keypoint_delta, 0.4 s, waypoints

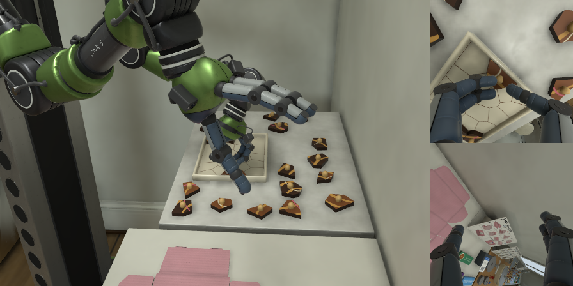R 53 270 483, 69 53 -49, 44 -85 -30, 126, tips 0 -75 146, 12 74 147, -12 74 147. L 20 644 1074, 2 100 2, -84 3 -54, 14, tips 0 16 129, 12 -15 131, -12 -15 131. Base. Camera 687, -2 47 88, 100 4 0

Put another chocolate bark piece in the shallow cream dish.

R499500500i500500500m500500500 L378501439505500488499499516t500503500i500497500m500497500 B500500500
